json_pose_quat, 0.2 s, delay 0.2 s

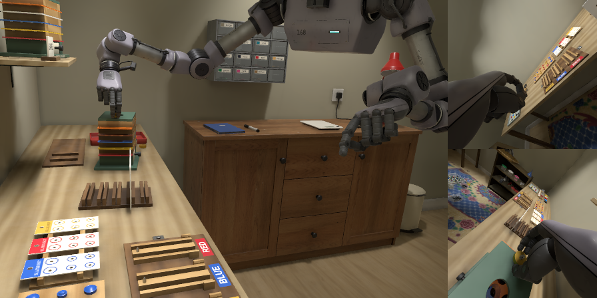R 569 -433 195, 0 0 -100, 44 90 -1, 29, tips 16 24 124, 22 67 125, 5 69 125, -12 42 56, -28 39 51. L 473 387 220, 43 30 -85, -90 25 -36, 0, tips 32 -78 94, 26 -110 121, 5 -40 64, -11 -38 59, -27 -36 54. Base. Camera 1122 654 396, -68 -69 -26, -72 69 5
{"right": {"position": [0.569, -0.433, 0.195], "rotation": [0.002, -0.226, -0.974, 0.003], "gripper": 0.029, "thumb": [0.016, 0.024, 0.124], "index": [0.022, 0.067, 0.125], "middle": [0.005, 0.069, 0.125], "ring": [-0.012, 0.042, 0.056], "little": [-0.028, 0.039, 0.051]}, "left": {"position": [0.473, 0.387, 0.220], "rotation": [0.269, -0.610, 0.745, -0.021], "gripper": 0.000, "thumb": [0.032, -0.078, 0.094], "index": [0.026, -0.110, 0.121], "middle": [0.005, -0.040, 0.064], "ring": [-0.011, -0.038, 0.059], "little": [-0.027, -0.036, 0.054]}, "base": [0.000, 0.000, 0.000]}

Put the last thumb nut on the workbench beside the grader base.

{"right": {"position": [0.569, -0.430, 0.194], "rotation": [0.001, -0.620, -0.785, 0.002], "gripper": 0.030, "index": [0.022, 0.069, 0.125], "middle": [0.005, 0.070, 0.125], "ring": [-0.012, 0.040, 0.064], "little": [-0.027, 0.038, 0.057]}, "left": {"position": [0.472, 0.387, 0.220], "index": [0.027, -0.110, 0.121], "middle": [0.005, -0.040, 0.065]}}
